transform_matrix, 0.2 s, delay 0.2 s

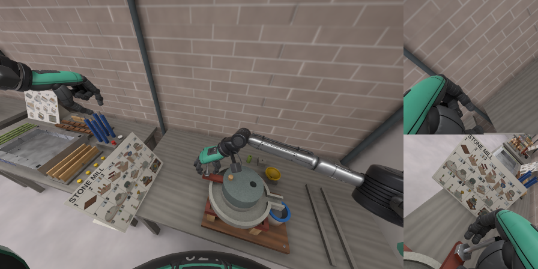R 402 -26 295, 0 -1 -100, 13 99 -1, 41, tips 15 19 124, 24 75 126, 6 75 125, -10 41 66, -21 40 59. L 448 330 580, 23 -11 -97, -88 41 -26, 13, tips 15 -27 124, 15 -68 125, 7 -43 74, -10 -40 66, -22 -39 59. Base. Head 0 42. Camera 84 0 792, 74 0 -67, 0 -100 0
right matrix: -0.991 0.130 0.005 0.402 0.130 0.991 -0.013 -0.026 -0.006 -0.012 -1.000 0.295; gripper: 0.041; thumb: 0.015 0.019 0.124; index: 0.024 0.075 0.126; middle: 0.006 0.075 0.125; ring: -0.010 0.041 0.066; little: -0.021 0.040 0.059
left matrix: -0.422 -0.876 0.234 0.448 -0.906 0.409 -0.108 0.330 -0.001 -0.257 -0.966 0.580; gripper: 0.013; thumb: 0.015 -0.027 0.124; index: 0.015 -0.068 0.125; middle: 0.007 -0.043 0.074; ring: -0.010 -0.040 0.066; little: -0.022 -0.039 0.059
base: 0.000 0.000 0.000
head: -0.001 0.734

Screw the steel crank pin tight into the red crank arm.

right matrix: -0.755 -0.656 -0.003 0.403 -0.656 0.755 -0.004 -0.026 0.005 -0.001 -1.000 0.295; gripper: 0.042; middle: 0.006 0.074 0.125; ring: -0.010 0.040 0.066; little: -0.021 0.039 0.059
left matrix: -0.423 -0.876 0.233 0.448 -0.906 0.409 -0.108 0.330 0.000 -0.257 -0.966 0.579; gripper: 0.014; index: 0.015 -0.067 0.126; little: -0.021 -0.039 0.059
head: 0.002 0.734
